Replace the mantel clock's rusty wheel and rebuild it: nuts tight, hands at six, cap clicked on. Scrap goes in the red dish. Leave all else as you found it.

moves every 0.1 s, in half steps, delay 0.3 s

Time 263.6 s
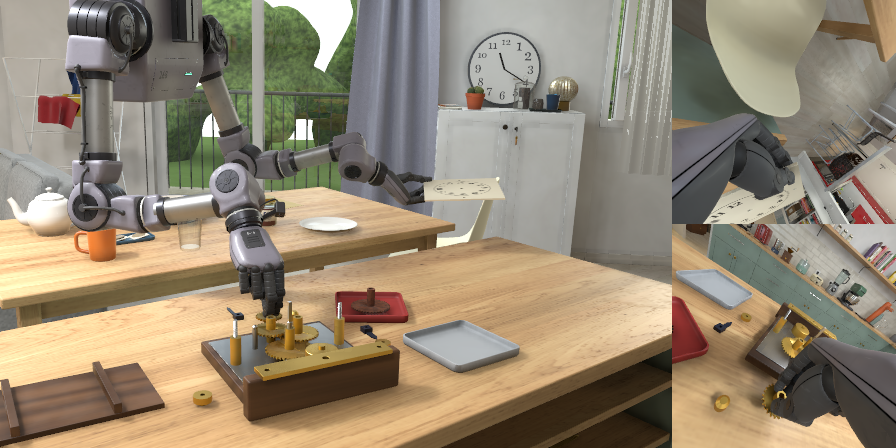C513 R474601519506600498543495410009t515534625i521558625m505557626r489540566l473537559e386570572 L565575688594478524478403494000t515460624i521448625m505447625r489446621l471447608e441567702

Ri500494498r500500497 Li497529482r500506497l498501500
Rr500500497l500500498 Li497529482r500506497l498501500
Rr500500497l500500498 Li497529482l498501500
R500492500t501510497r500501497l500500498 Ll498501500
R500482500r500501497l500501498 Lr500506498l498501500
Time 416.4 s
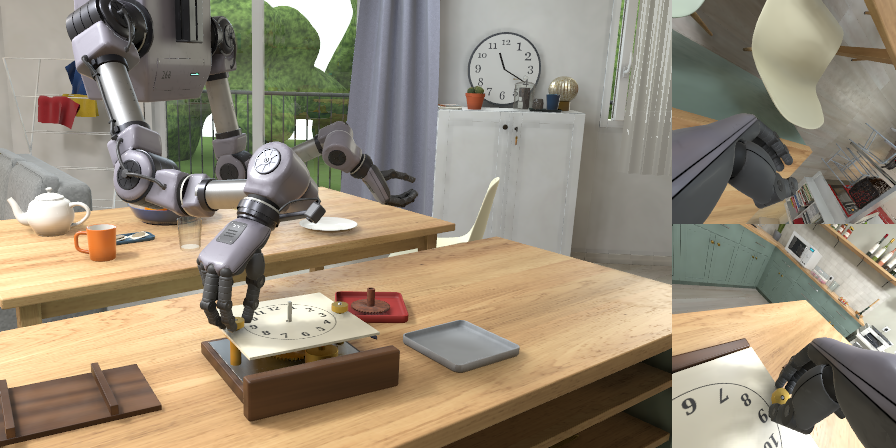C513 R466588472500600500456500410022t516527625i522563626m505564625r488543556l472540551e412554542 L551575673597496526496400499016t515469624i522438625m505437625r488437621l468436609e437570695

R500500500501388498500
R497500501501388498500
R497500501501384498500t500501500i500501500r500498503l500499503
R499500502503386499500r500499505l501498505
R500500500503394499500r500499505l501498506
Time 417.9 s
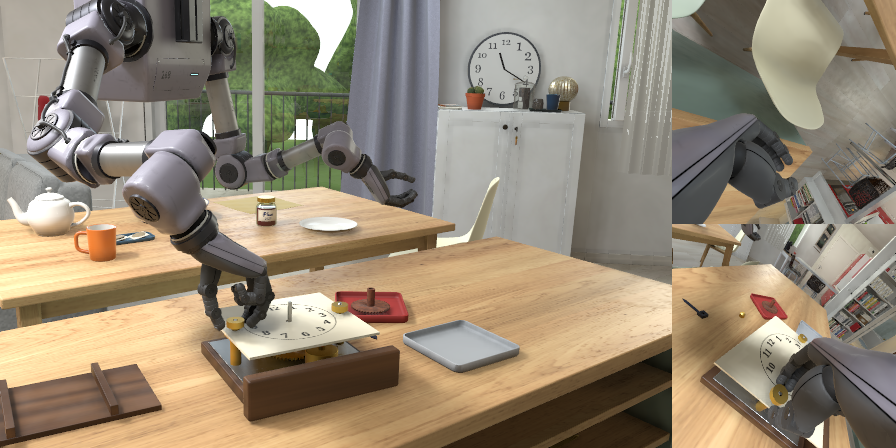C513 R466588472501600499576500564028t516525624i522568626m505568625r489540566l473538559e400533517 L551575673597496526496400499016t515469624i522438625m505437625r488437621l468436609e437570695

R497502501
hold
Ri500498500m500499500
R497500501500502500500t499503501i499495500m500495500
R497500501500504500500i499494500
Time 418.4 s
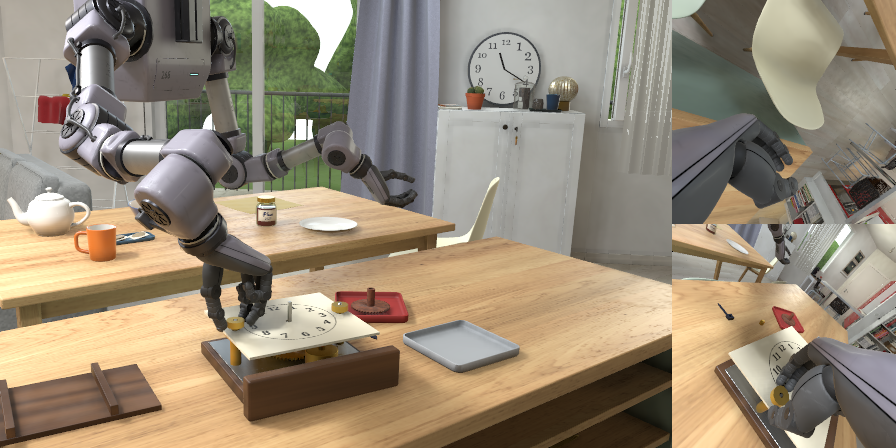C513 R466588472500600500568500573028t516525624i522568626m505568625r489540566l473538559e406531517 L551575673597496526496400499016t515469624i522438625m505437625r488437621l468436609e437570695

Rt500504500i499494500m500495500
R501500498500506500500t500506500i500499500m500499500
R499500496500530500500t500503499i500497499m500499499
R499502497499558502500t501511497i499493498m500495498r500500499l500500499
R498502499500578500500t501519494i499487496m500491496r500500497l500500497
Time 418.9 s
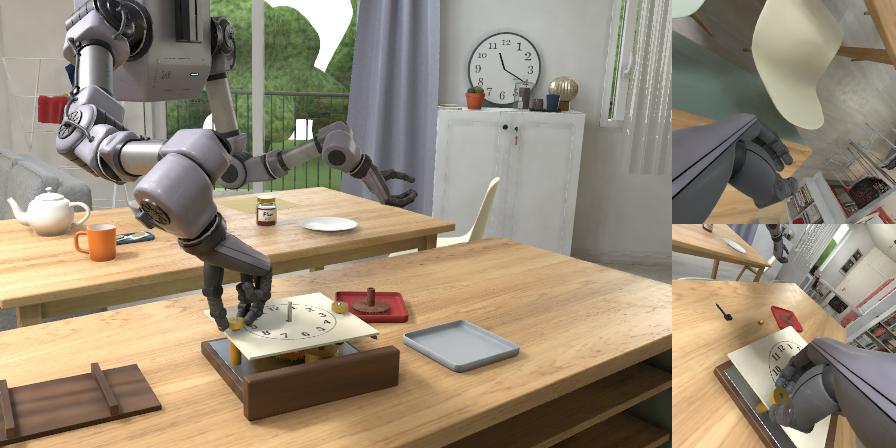C513 R466588472500600500570500571020t515528625i522564626m505564626r489540566l473538559e404532517 L551575673597496526496400499016t515469624i522438625m505437625r488437621l468436609e437570695

R500500500500588500500t502522492i499484495m500488495
R500500500500596500500r500500497l500500498
R501500498499600497500r500500497l500500498
R501500498499600497500l500500498
R501500498499602497500i499486495m500490496r500500497l500500498
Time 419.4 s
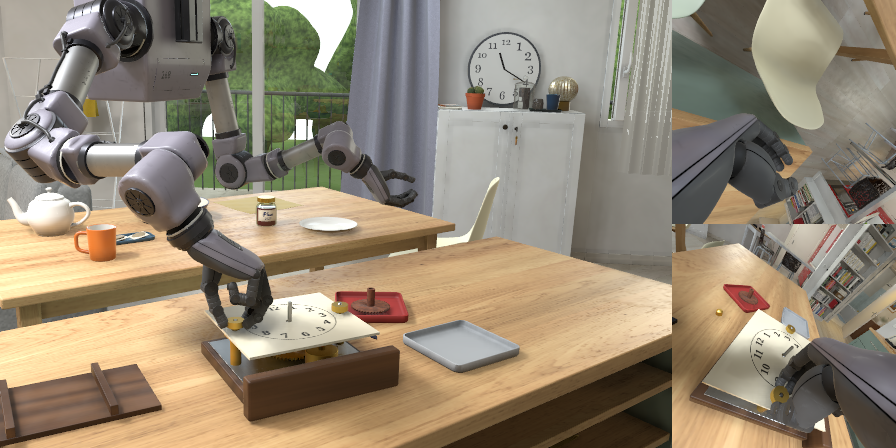C513 R466588472498600500599502512017t514531624i522563626m505563625r489540563l473538556e379535517 L551575673597496526496400499016t515469624i522438625m505437625r488437621l468436609e437570695

R501500498498606499500
R501500498498608499500r500501497l500501498
R501500496498612499500
R501500496499612502500
R501500496499612502500t504522492r500501499l500501498
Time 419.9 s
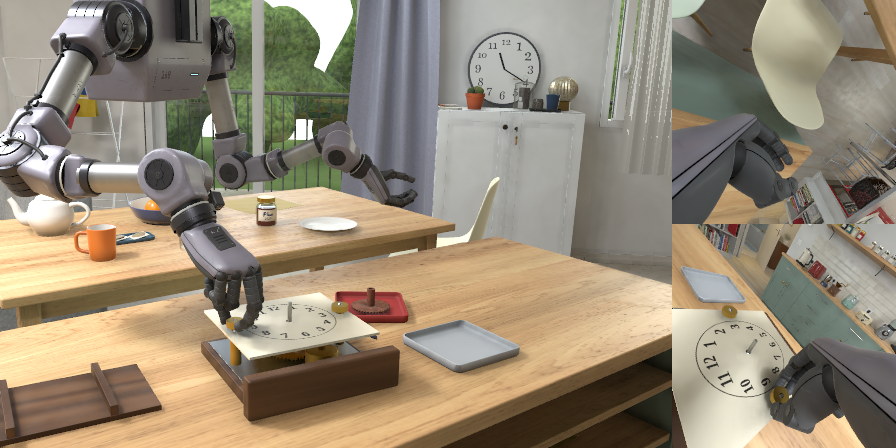C513 R466588472500600501571500430017t514530624i522562626m505562625r489540558l473538554e375546527 L551575673597496526496400499016t515469624i522438625m505437625r488437621l468436609e437570695

R499498496499612502500
R499500497499610502500
R501500498499610502500t504524492i499489496m500492497r500501499l500501500
R501498498499612502500
R501498498501610503500
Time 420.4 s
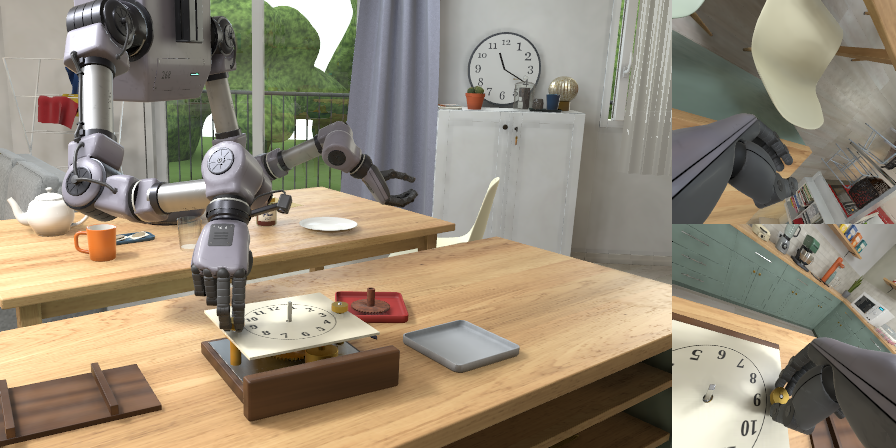C513 R466588472501600500481501402017t515529624i522561625m505561624r488542557l472540551e402556541 L551575673597496526496400499016t515469624i522438625m505437625r488437621l468436609e437570695

R501498498501584503500
R501498498501542503500
hold
hold
Rt504522493
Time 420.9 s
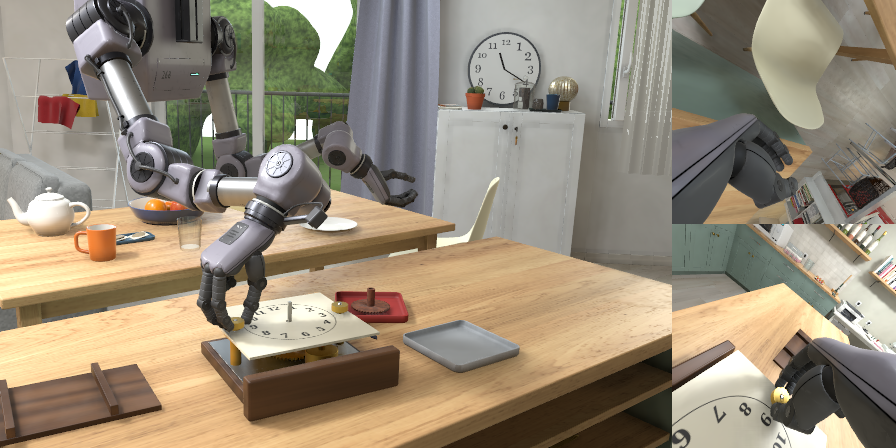C513 R466588472500600500418500443017t514530624i522561625m505562625r488543556l472540551e426547541 L551575673597496526496400499016t515469624i522438625m505437625r488437621l468436609e437570695

R499498497500498500500t502511497i500495498m500496498
R499498497500490500500t500499500i500501500m500499500
R501500498500454500500m500501500
R501500498500414500500
R497502501500392500500t500500499i500501500m500501500
R497500501500388500500t500499500i500502500m500502500
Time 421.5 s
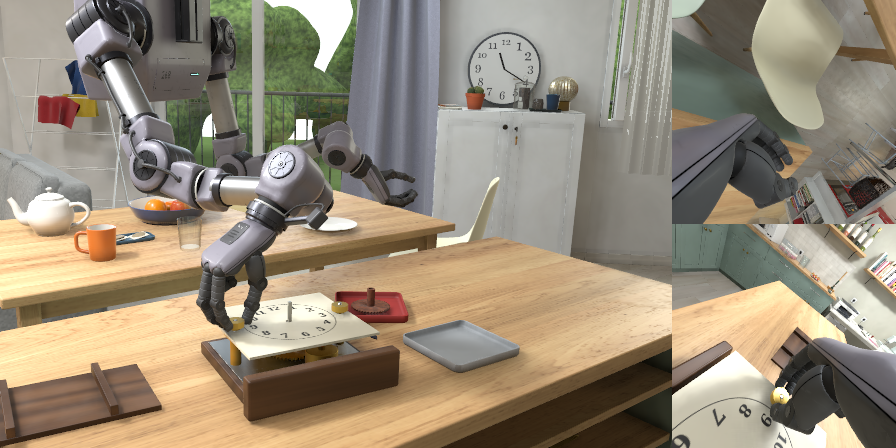C513 R466588472500600500421500438020t514528624i522562625m505563625r488543556l472540551e423549542 L551575673597496526496400499016t515469624i522438625m505437625r488437621l468436609e437570695

R499500502500384500500t500497500i500504500m500504500
R500500500500384500500
R499500502501384498500
R499500502503386499500t500501500i500502500r500499502l500499502
R499500502503386499500r500499505l501498505
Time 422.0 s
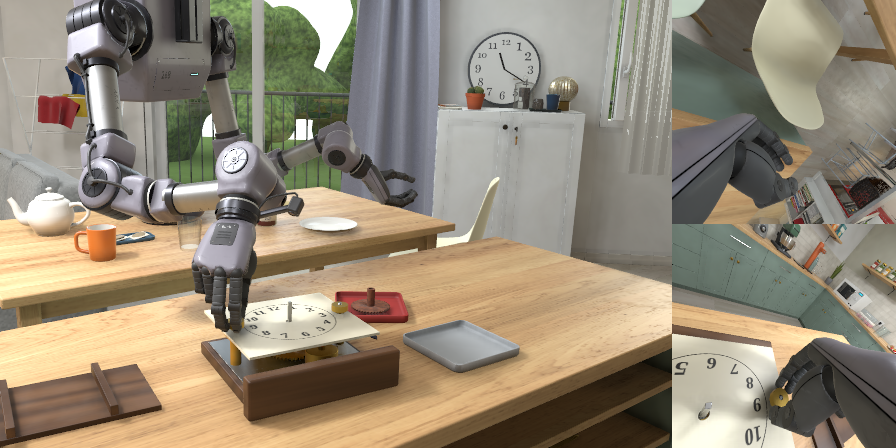C513 R466588472499600500504500400026t514525624i522566625m505566625r488543556l472540551e393556538 L551575673597496526496400499016t515469624i522438625m505437625r488437621l468436609e437570695

R500498500503386499500r500499505l501498506
R498498499503392497500r500499506l500499505
R499498497503394497500m500501500r500499505l500499503
R499500497503400499500r500499504
R501498498501400498500l500500501
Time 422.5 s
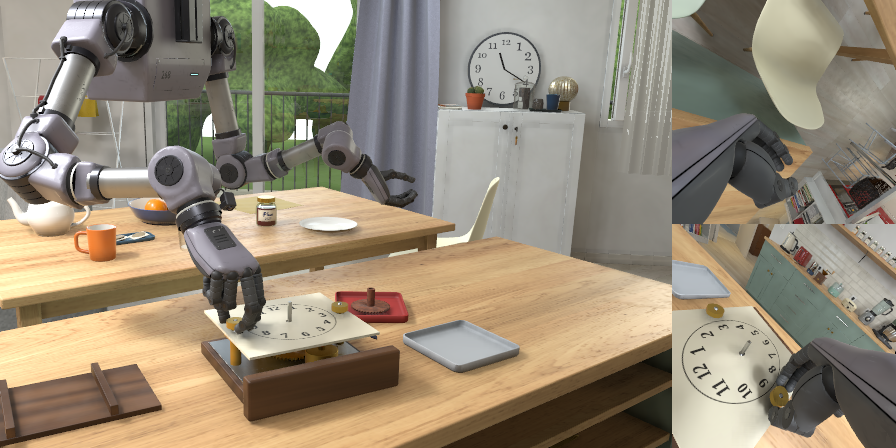C513 R466588472498600499586501449027t515525624i522568625m505567625r488541561l473538557e373540522 L551575673597496526496400499016t515469624i522438625m505437625r488437621l468436609e437570695

R500498500503404499500l500500501
R500498500503410499500r500500501
R502498501503414499500
R502498501502418501500
R501498503502446501500
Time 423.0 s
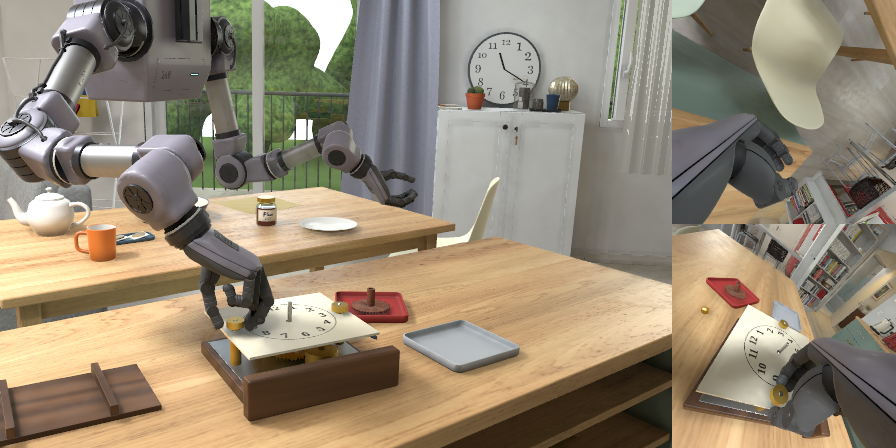C513 R465588472499600499595501533028t515525624i522568625m505568625r489540565l473538559e387534516 L551575673597496526496400499016t515469624i522438625m505437625r488437621l468436609e437570695

R501498504502476501500
hold
R497502501499500502500
hold
R502500501
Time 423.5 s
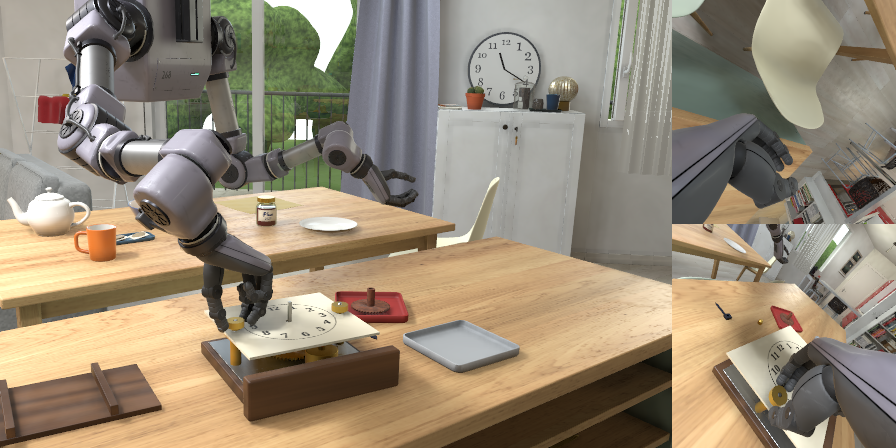C513 R466588472501600500569499573028t515525624i522568625m505568625r489540566l473538559e405531517 L551575673597496526496400499016t515469624i522438625m505437625r488437621l468436609e437570695

hold
hold
hold
hold
R499502502
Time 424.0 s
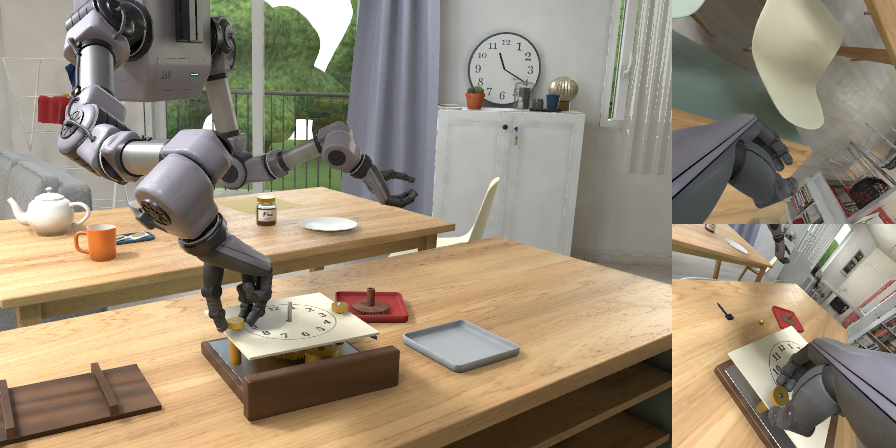C513 R466588472500600500569500573028t515525624i522568625m505568625r489540566l473538559e405531517 L551575673597496526496400499016t515469624i522438625m505437625r488437621l468436609e437570695

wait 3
Rt500503500i500497500m500497500
R501498498500502500500t500505500i500495500m500495500
R500500500500504500500t500505500m500495500
R500500500500510500500t500505500i500495500m500495500
R498500499500536500500t500499500i500499500m500498500
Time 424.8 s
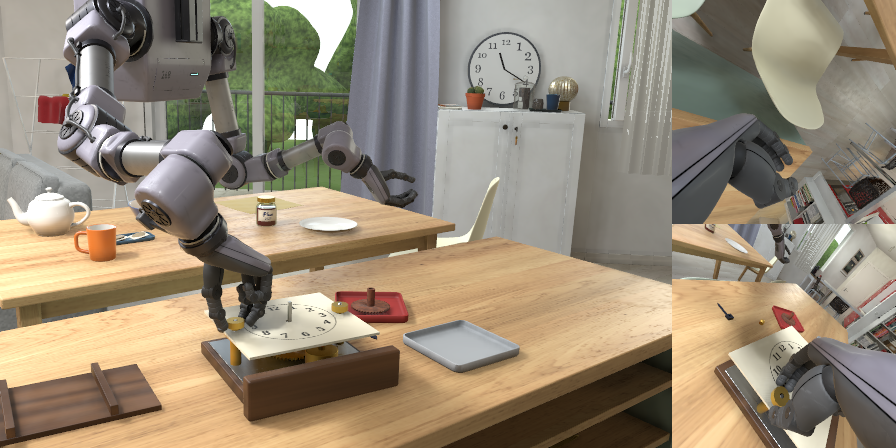C513 R466588472500600500569500572023t515527624i522566625m505566625r489540566l473538559e405532517 L551575673597496526496400499016t515469624i522438625m505437625r488437621l468436609e437570695

R499502497500564500500t501509498i500496499m500497499r500500499l500500499
R498502499500580500500t502518494i499492497m500493496r500500497l500500497
R498500499500588500500t503523492i499488496m500489495
R500500500501594498500r500500497l500500497
R500500500499600497500r500500497l500500498
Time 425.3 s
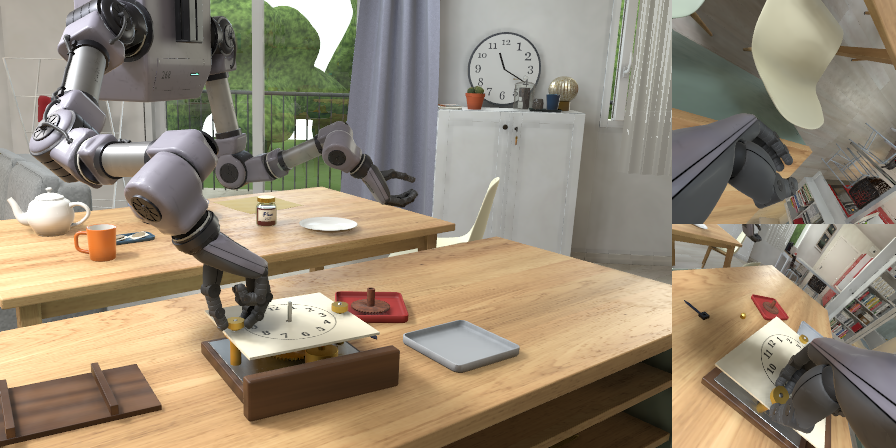C513 R466588472499600500591501541018t515530624i522564625m505564625r489540565l473538558e388534517 L551575673597496526496400499016t515469624i522438625m505437625r488437621l468436609e437570695

R502500501499602497500l500500498
R502500501498602499500t502520493r500500497l500500498
R503500499500606500500
R503500499500608500500r500501497l500501498
R501500496498610499500
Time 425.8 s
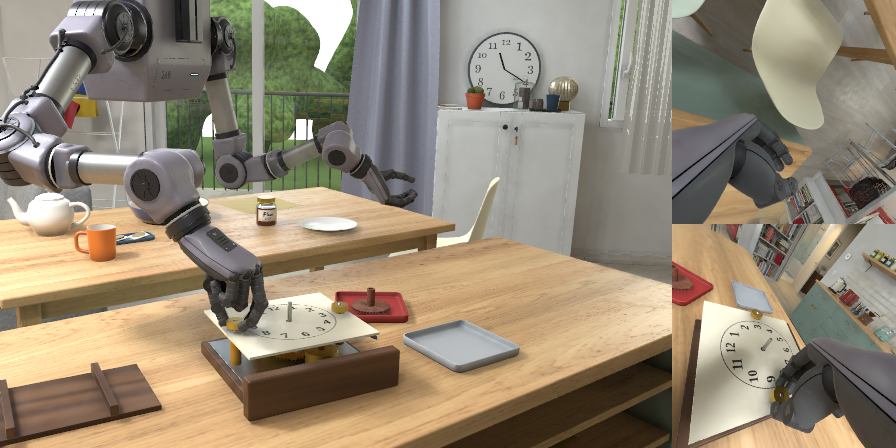C513 R466588473499600500590501457017t515531624i522563625m505563625r489540561l473538554e372539522 L551575673597496526496400499016t515469624i522438625m505437625r488437621l468436609e437570695

R501500496497614501500
R501500496499612502500r500501498l500501499
R501500498499614502500
R499498497499612502500
R499500497501612503500t504522492i499491497r500501499l500501499
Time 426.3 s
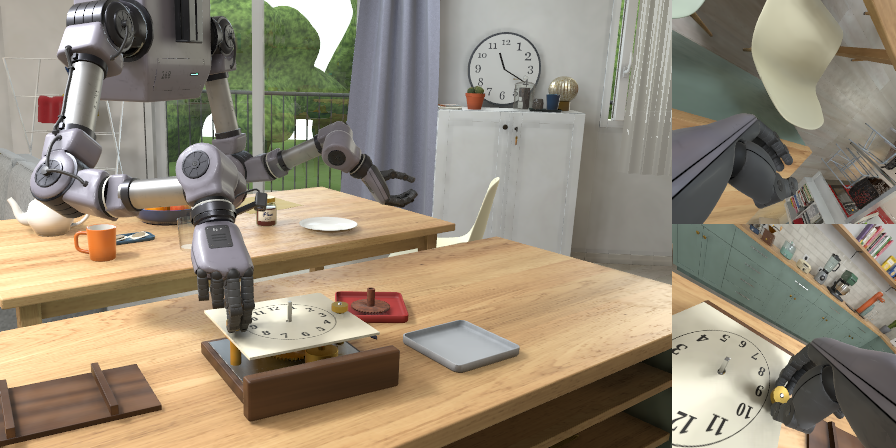C513 R466589472501600500516500401017t514530624i522562625m505562625r488541557l473539552e391555537 L551575673597496526496400499016t515469624i522438625m505437625r488437621l468436609e437570695

R499500497501612503500
R499498497501610504500
R500498500501574504500
R500498500501532503500
R498498499
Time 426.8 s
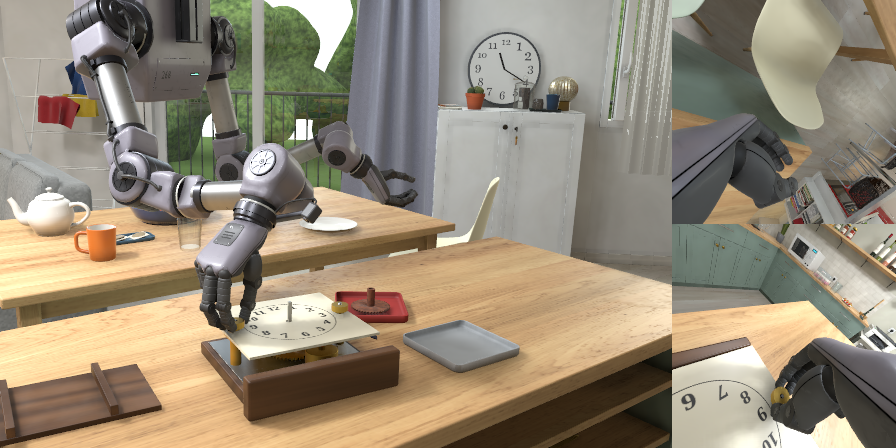C513 R466589472501600500427501432017t514530624i522562625m505562625r488543555l472540551e421550542 L551575673597496526496400499016t515469624i522438625m505437625r488437621l468436609e437570695

hold
Rt503519494i499492497m500492496
Rt501508498i500497499m500496499
R498498499500494500500t500499500i500501500m500501500
R501498498500460500500
R500500500500420500500i500501500
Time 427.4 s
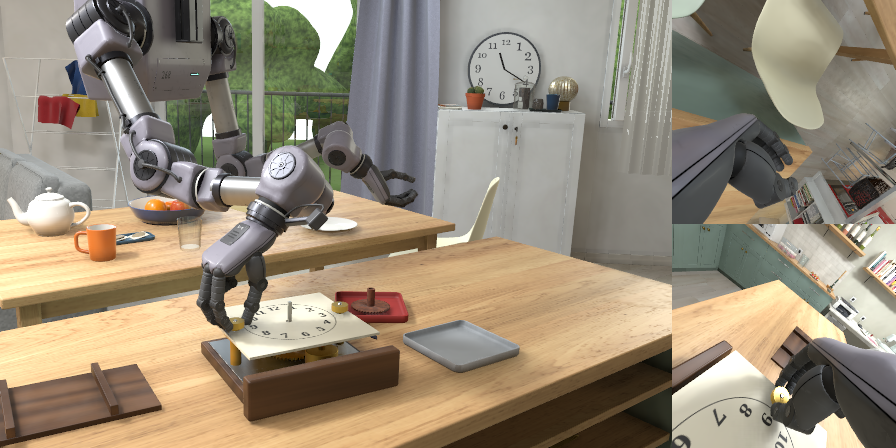C513 R466589472500600500418500443018t514530624i522562625m505563625r488543555l472540551e426547541 L551575673597496526496400499016t515469624i522438625m505437625r488437621l468436609e437570695

R497502501500396500500t500500499i500501500m500501500
R497502501500388500500t500499500i500503500m500503500
R500500500500386500500t500498500i500503500
R500498500500386500500
R499500502501386498500
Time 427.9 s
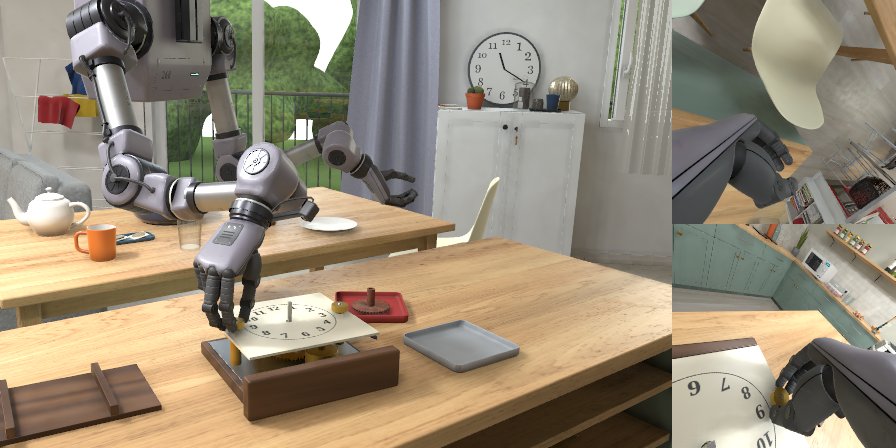C513 R466589472500600500470500404023t514527624i522565625m505565625r488543555l472540551e407556542 L551575673597496526496400499016t515469624i522438625m505437625r488437621l468436609e437570695

R499500502501386498500
R499500502503384499500m500501500r500498504l500499503
R499498502503386499500i500501500r500499505l501498505
R500498500503390499500t501500500m500501500r500500506l501498506
R500500500503394499500r500499506l500499505
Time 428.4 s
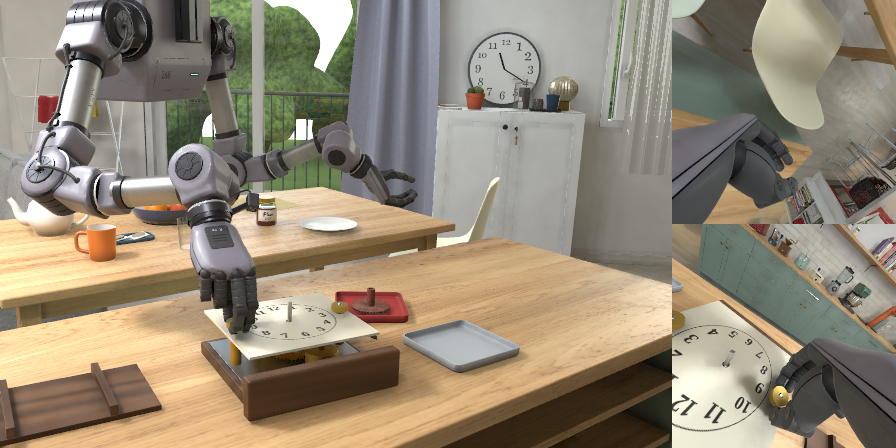C513 R466589472499600499565500424026t514525624i522567625m505567625r488542556l472540552e378548529 L551575673597496525496400499016t515469624i522438625m505437625r488437621l468436609e437570695

R501500498503400499500
R501498498503402497500r500499504l500500502
R501496498503402497500
R500496500501406498500
R502498501501412498500
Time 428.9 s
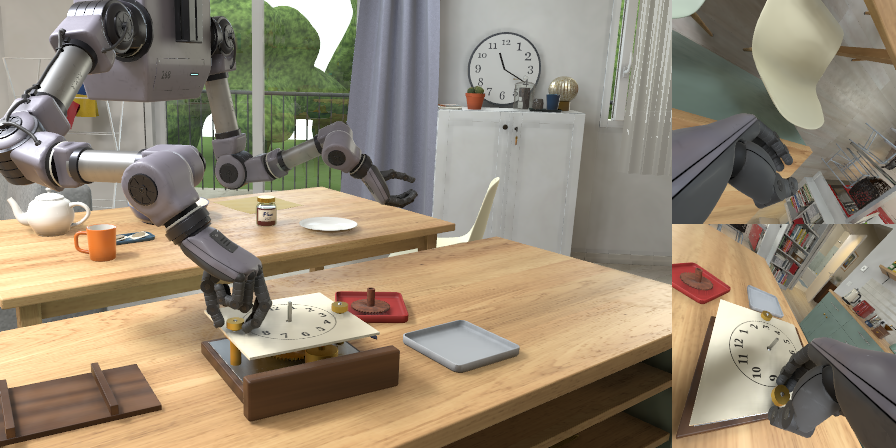C513 R465589472498600499600502505027t515525624i522568625m505568625r489540565l473538559e377535517 L551575673597496526496400499016t515469624i522438625m505437625r488437621l468436609e437570695

R502500501502418501500
R501498503504440501500
R502498505502468501500
hold
hold
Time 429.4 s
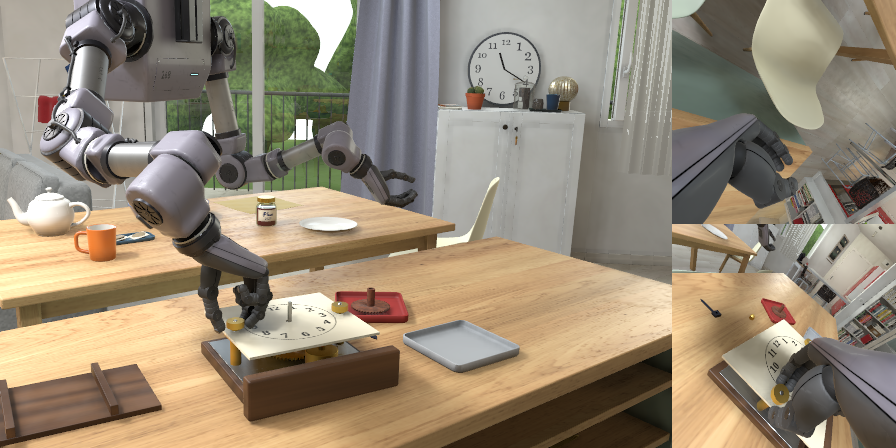C513 R466588472501600500571500570027t515525624i522568625m505568625r489541566l473538559e403532517 L551575673597496526496400499016t515469624i522438625m505437625r488437621l468436609e437570695

Ri500501500
R500498500502502501500t500503500i500497500m500496500
R500500500502504501500t500504500i500496500m500495500
R500500500500504500500t500504500m500495500
R500500500500510500500t500504500i500496500m500495500
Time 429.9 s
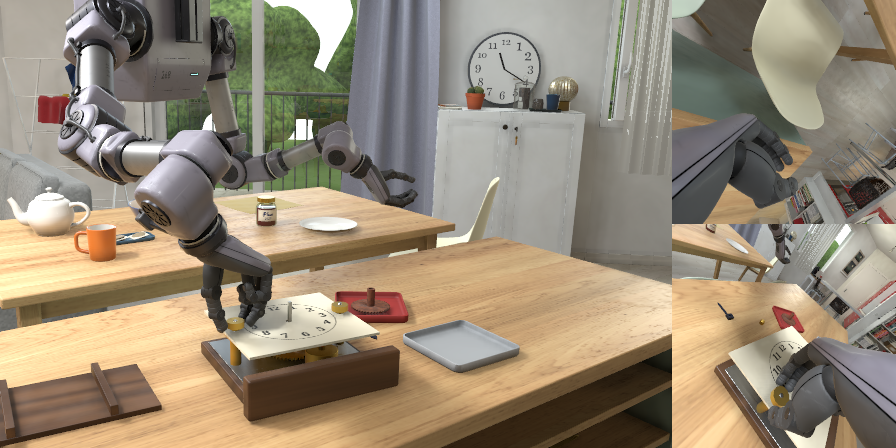C513 R466588472500600500569500573026t515526624i522568625m505567625r489541566l473538559e405532517 L551575673597496526496400499016t515469624i522438625m505437625r488437621l468436609e437570695

R498500499499534502500t500499500i500496500m500501500
R498502499499564502500i500498500m500501500
R498502499498582499500t501508498i500497499m500495498r500500499
R498500499498590499500t501517495i499493497m500490496r500500497l500500497
R499500497501596498500t502523492i499489496m500487494
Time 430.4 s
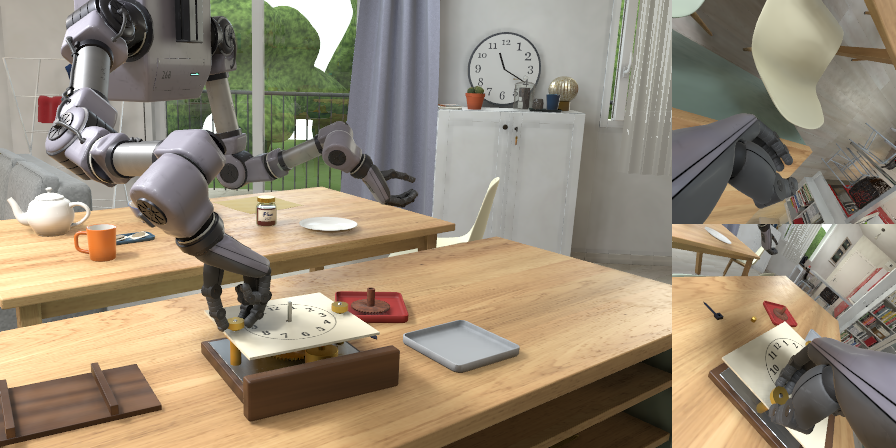C513 R466588472499600500584501554021t515527624i522564626m505565626r489541566l473538559e395534517 L551575673597496526496400499016t515469624i522438625m505437625r488437621l468436609e437570695

R501500498501600498500t502520493r500500497
R501498498499600497500m500488495r500500497l500500498
R503498499499602497500l500500498
R501498498498604499500r500500497l500500498
R501498498498610499500l500501498
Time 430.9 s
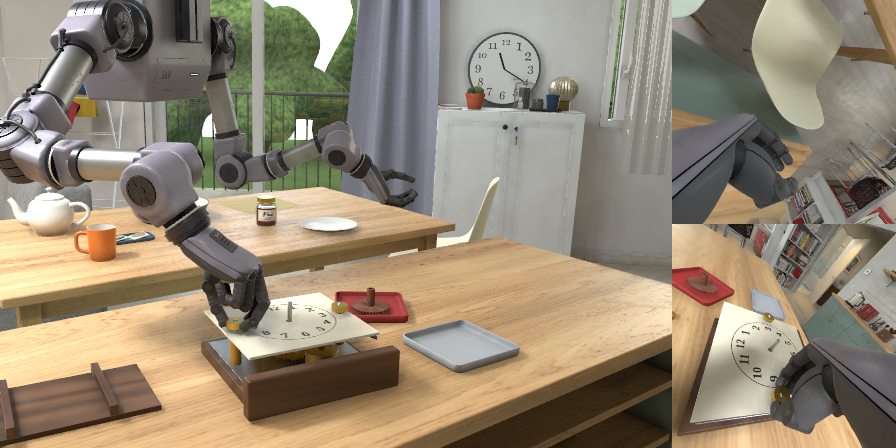C513 R466589473499600501597501474017t515531624i522563625m505563625r489541562l473538556e373537520 L551575673597496526496400499016t515469624i522438625m505437625r488437621l468436609e437570695

R501498498498612499500r500501497l500501498
R499498496498610499500
R499498496499612502500r500501498l500501498
R499498496499612502500
R499498497499612502500t501520493m500489496r500501498
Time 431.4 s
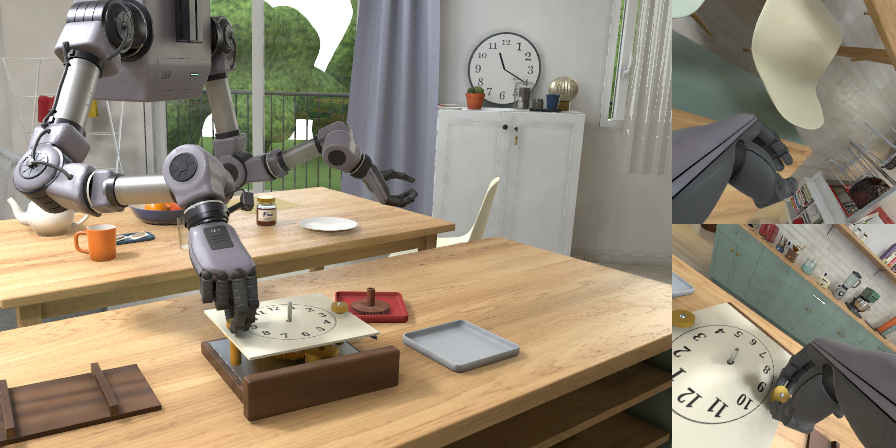C513 R466589473501600501535500406017t516531624i522563625m505563625r488541558l473539553e385553535 L551575673597496526496400499016t515469624i522438625m505437625r488437621l468436609e437570695

R499498497499612502500
R499498497499610502500
R499498497499610502500
R498498499499574502500
R498498499499532502500
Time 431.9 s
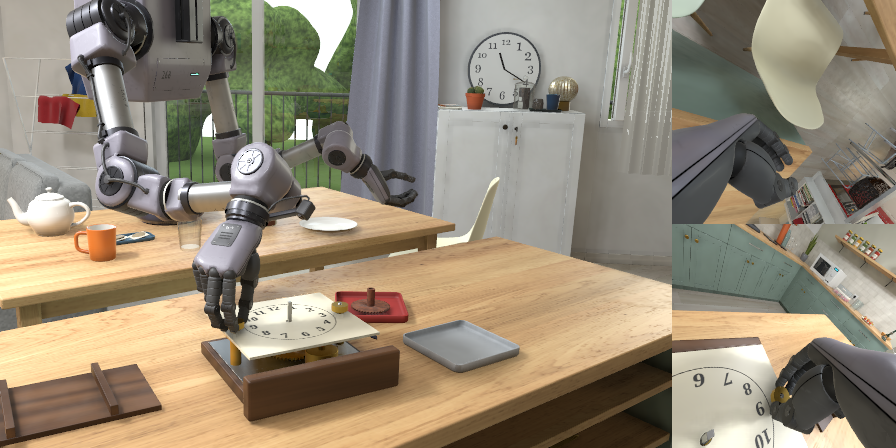C513 R466589472501600500441501419017t515531624i522563625m505562625r488543556l472539551e416553542 L551575673597496526496400499016t515469624i522438625m505437625r488437621l468436609e437570695

hold
hold
R498498499500496500500t502518495i499492498m500490496l500501499
R498498499500488500500t501508498i500497499m500496498l500501500
R498500499500452500500t500499500i500500499m500501500l500499500
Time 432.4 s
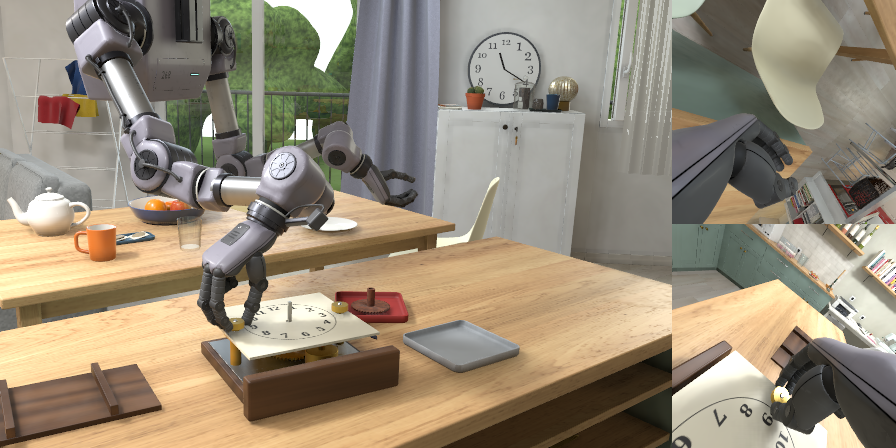C513 R466589472500600500418500443017t515531624i522563625m505563626r488543556l472539551e426547541 L551575673597496526496400499016t515469624i522438625m505437625r488437621l468436609e437570695

R498500499500412500500i500501500l500499501
R498500499500392500500
R497500501500386500500t499500500i500501501m500501500
R497500501500386500500t499499499i500502500m500503500
R500500500500386500500i500503500
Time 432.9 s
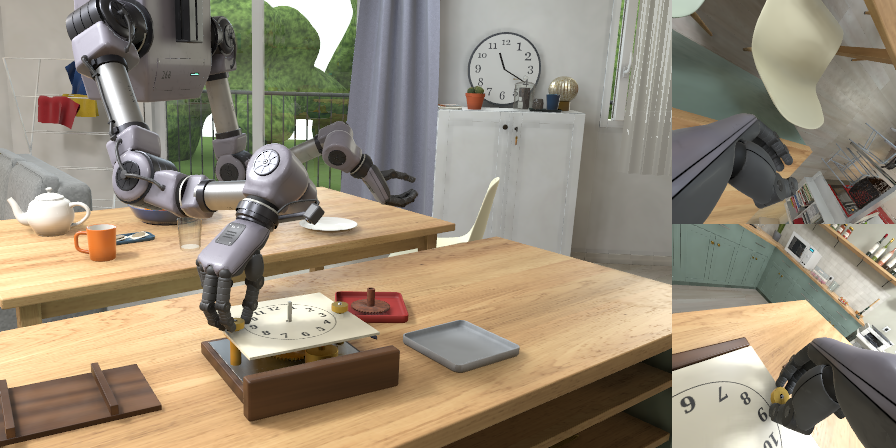C513 R466589472500600500456500410021t516527624i522564625m505564626r488543556l472539552e411554543 L551575673597496526496400499016t515469624i522438625m505437625r488437621l468436609e437570695

R500500500501386498500t500498500
R499498502501386498500t500499500i500501500
R499498502501386498500i500499500m500501500r500500501
R501500503503386499500i500500499m500502500r500498505l500499503
R502498501503392497500i500501500r500499505l500499504
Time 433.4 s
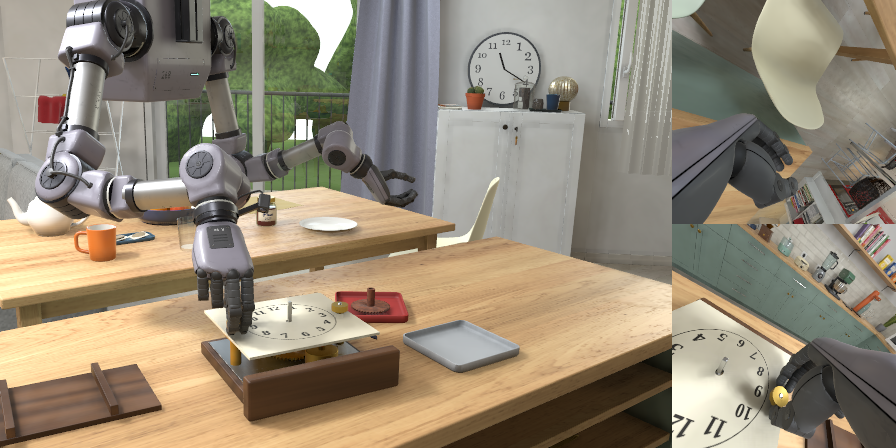C513 R466589472499600499551500414026t515525624i522567625m505567626r488543556l472539552e381551532 L551575673597496525496400499016t515469624i522438625m505437625r488437621l468436609e437570695

R500498500503394497500r500499505l500499505
R498498499501396498500t500500501r500499505l500499504
R500498500501400498500r500499504
R502498501503402499500r500499503l500500502
R502498501503408499500
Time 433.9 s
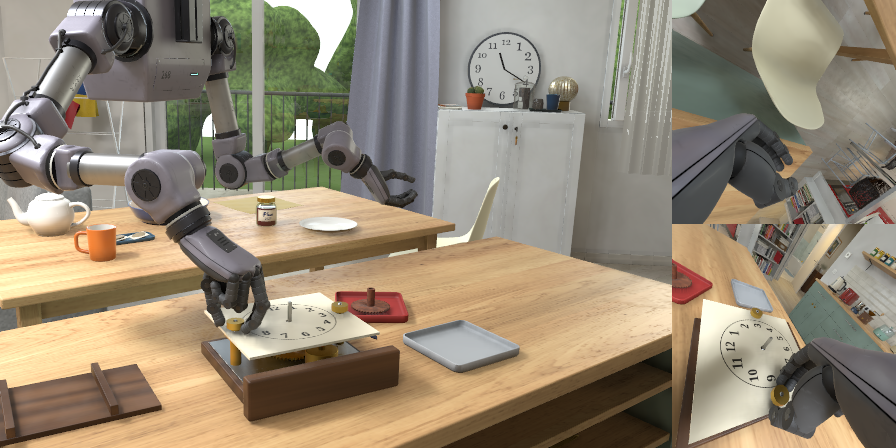C513 R465589472498600499600501491028t515525624i522568625m505569626r489541562l473538557e374535518 L551575673597496526496400499016t515469624i522438625m505437625r488437621l468436609e437570695

R502498501503414499500r500500501
R502498501503420499500
R501498503502444501500
R501498503500474500500
R497500501
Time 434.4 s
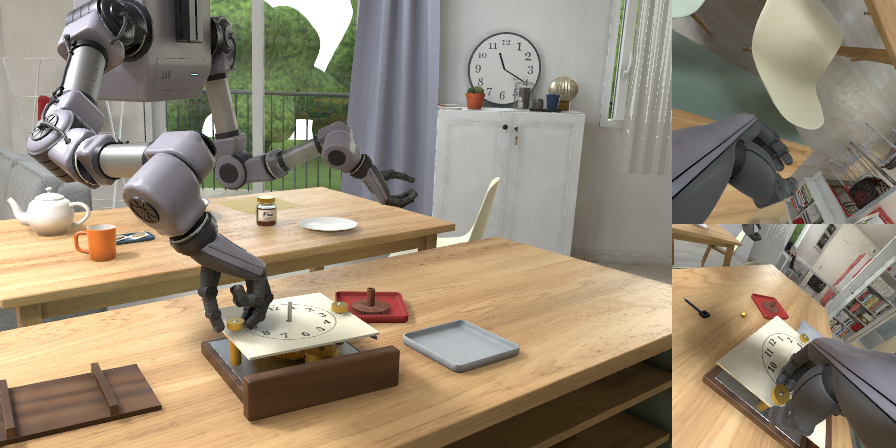C513 R465589472500600500576500565028t515525625i522568625m505569626r489540565l473538559e400533517 L551575673597496526496400499016t515469624i522438625m505437625r488437621l468436609e437570695

R499500502
hold
Rt500502500m500498500
R500500500502502501500t500506500i500496500m500494500
R500500500500504500500
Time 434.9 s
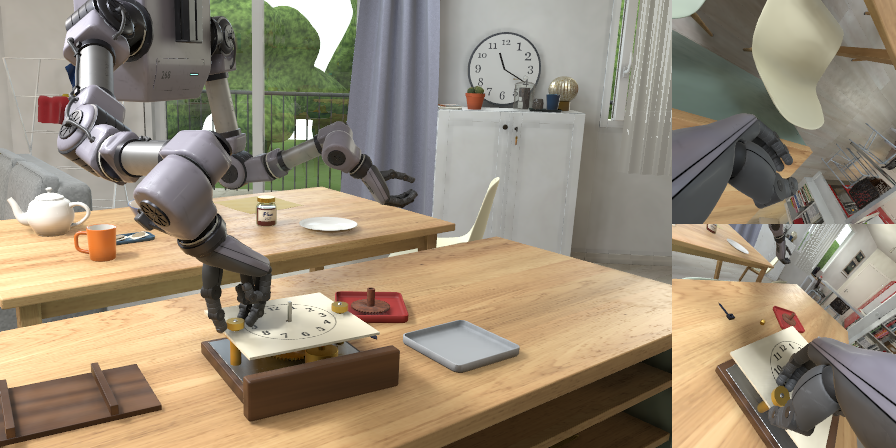C513 R465588472500600500568500573028t515525625i522568625m505569626r489540566l473538559e405532517 L551575673597496526496400499016t515469624i522438625m505437625r488437621l468436609e437570695

R502500501500504500500t500506499i500495500m500494499
R500500500500506500500t500500499i500495500m500499499
R501500498500530500500i500495500
R499500497499558502500t501509498i500498499m500495498
R496500499500578500500t502518496i500495498m500492498r500500497l500500498
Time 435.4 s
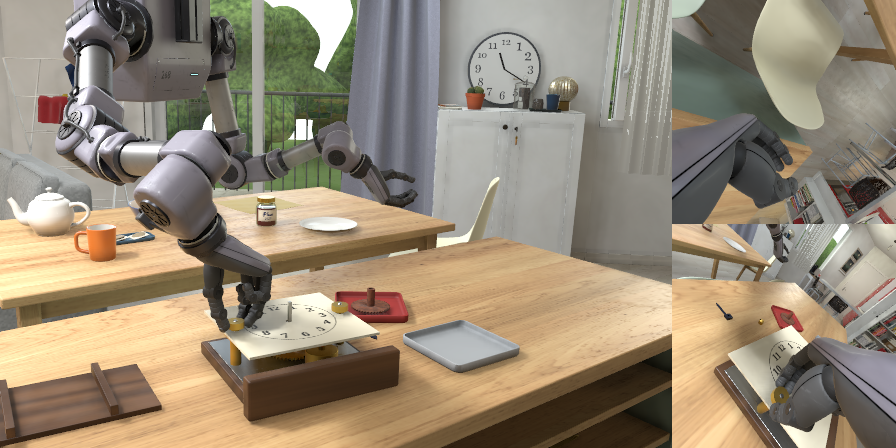C513 R466588473500600500570500571020t515529625i522563626m505564626r489540566l473538559e404532517 L551575673597496526496400499016t515469624i522438625m505437625r488437621l468436609e437570695

R499500497500586500500t503524492i499490496m500488495
R500500500499594497500i499488496m500487495r500500497l500500497
R502502501499600497500r500500497
R502500501499600497500l500500498
R502500501501600498500r500500497l500500498
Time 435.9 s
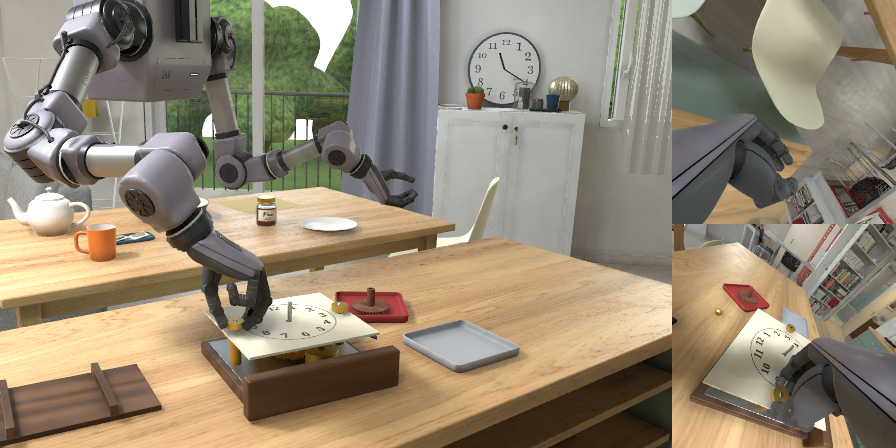C513 R465589472499600500599501512016t515532624i522564625m505563625r489540563l473538557e379535517 L551575673597496526496400499016t515469624i522438625m505437625r488437621l468436609e437570695

R503500499500604500500t502522492r500501497l500500498
R503500499498606499500
R503500499498612499500r500501498l500501498
R501500496497612501500
R501500496499612502500
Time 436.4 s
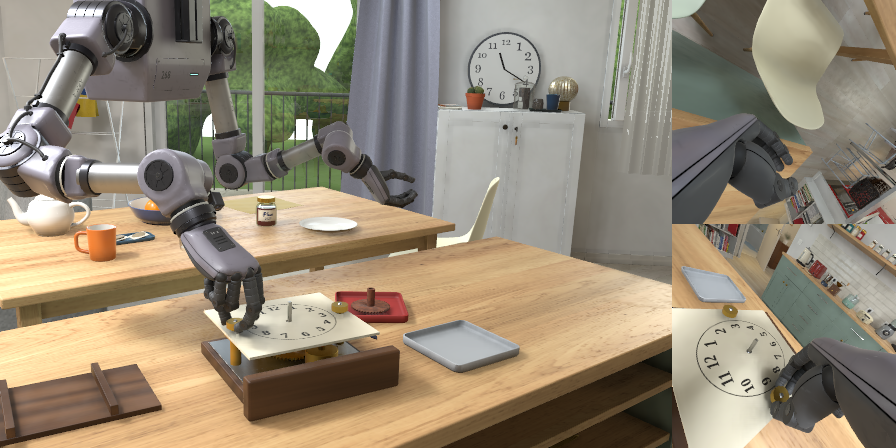C513 R466589473500600501571501430016t514531624i522563625m505563625r488541558l473538554e375546527 L551575673597496526496400499016t515469624i522438625m505437625r488437621l468436609e437570695

R501500498499610502500m500489495r500501499l500501499
R499500497499614502500
R499500497499614504500
R499500497501612504500
R499500497501612503500
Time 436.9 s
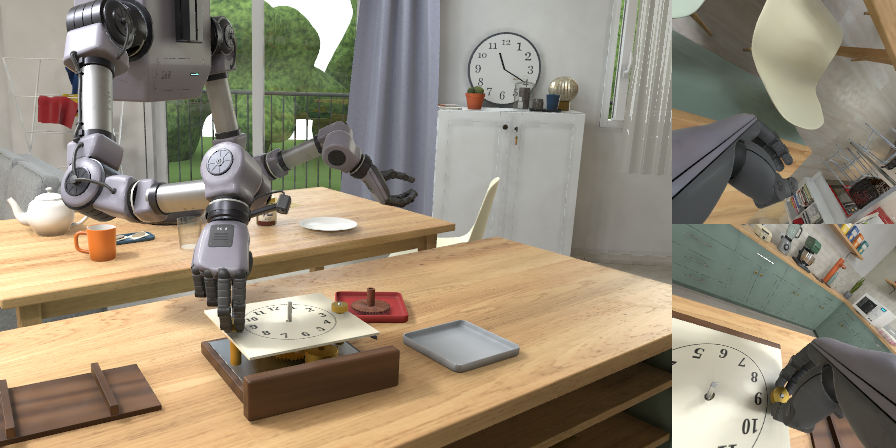C513 R466589472502600500481501402016t514530624i522562625m505562625r488542556l472539552e402556541 L551575673597496526496400499016t515469624i522438625m505437625r488437621l468436609e437570695

R498498499499584502500
R498498499499544504500
hold
Rt505520494i499493498m500490496r500501499l500501499
Rt505521493i499492497
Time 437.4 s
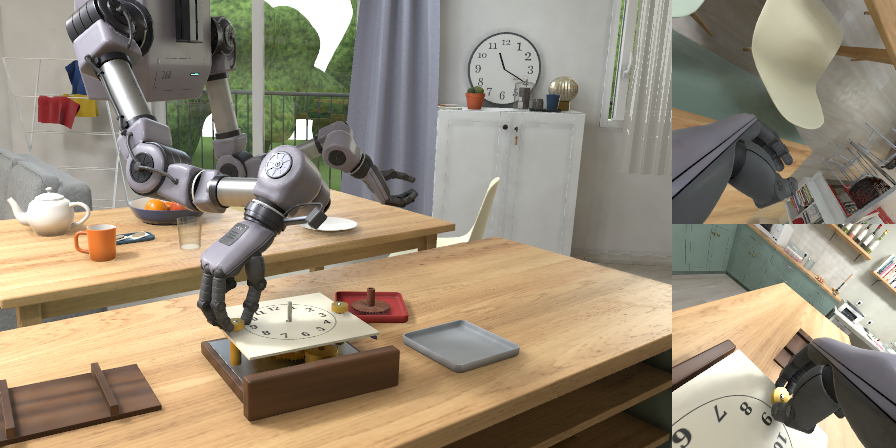C513 R466589472501600499418500442016t513530624i522562625m505562625r488542556l472540552e425547542 L551575673597496526496400499016t515469624i522438625m505437625r488437621l468436609e437570695

Rt502510497i500496499m500495498
R500500500500496500500t499500500i500499500m500500499r500499501l500499501
R500500500500468500500t499500500i500501500m500501500
R500500500502428501500t499500500
R497502501502398501500t499500500i500501500m500501500
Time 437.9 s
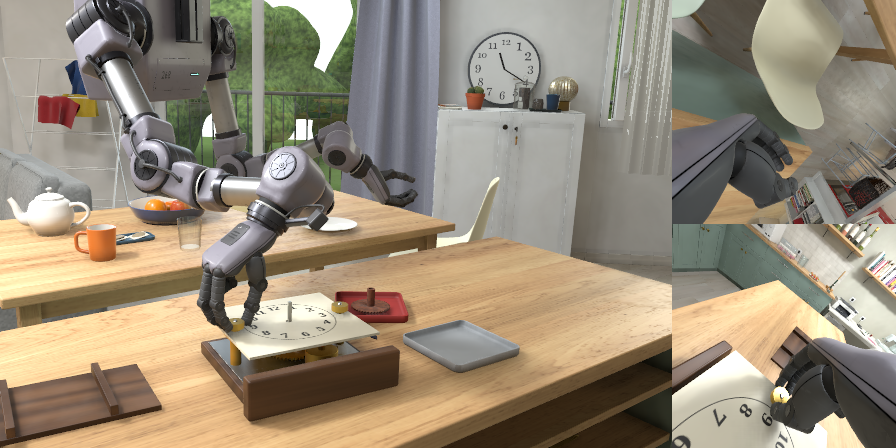C513 R466589472500600499418500442018t514529624i522563625m505563625r488543556l472540551e426547542 L551575673597496526496400499016t515469624i522438625m505437625r488437621l468436609e437570695

R497502501500388500500t499499500i500502500
R498500499500386500500t500497499i500504500m500504500
R500498500501388498500t500497499i500503500m500503500
R502498501501386498500i500501500
R499498502501386498500
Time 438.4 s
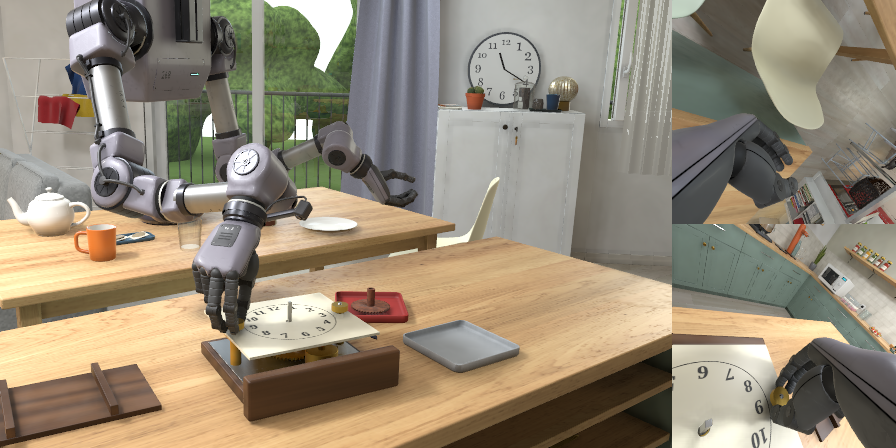C513 R466589472499600500486500401024t513526624i522566625m505565625r488542556l472539552e402556541 L551575673597496526497400499016t515469624i522438625m505437625r488437621l468436609e437570695

R499500502501384498500t501500500r500499504l500499503
R499498502501388498500t501501501i500501500r500499505l500499505
R500498500503390499500t502501501r500499505l500498505
R501498498503394499500r500499505l500499504
R499498497503396499500m500501500r500499504
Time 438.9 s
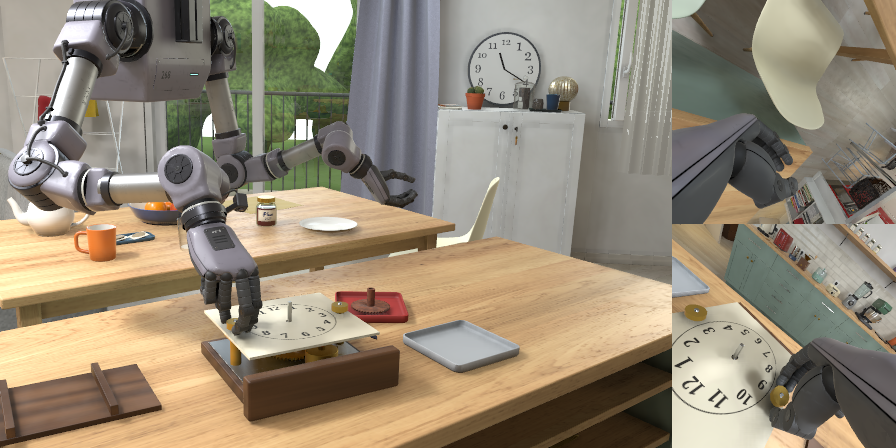C513 R466589473499600499576500435027t514525624i522567625m505567625r488541560l473539555e375545526 L551575673597496525496400499016t515469624i522438625m505437625r488437621l468436609e437570695

R499498497503402499500r500499503l500500502
R501498498503402499500r500500502
R503498499503404499500
R502496501503412499500
R501498503503418499500
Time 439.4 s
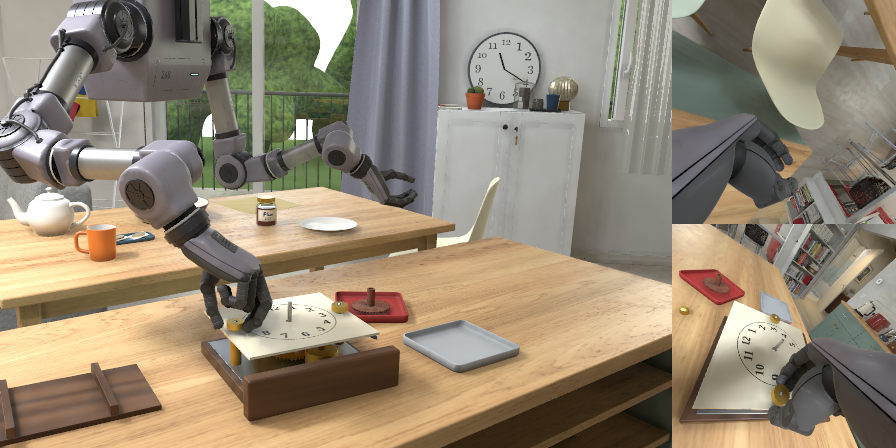C513 R465589472499600499598502519027t515525625i522568625m505568625r489540565l473537559e381535517 L551575673597496526496400499016t515469624i522438625m505437625r488437621l468436609e437570695

R501498503503432499500
R501498503502464501500
hold
hold
hold
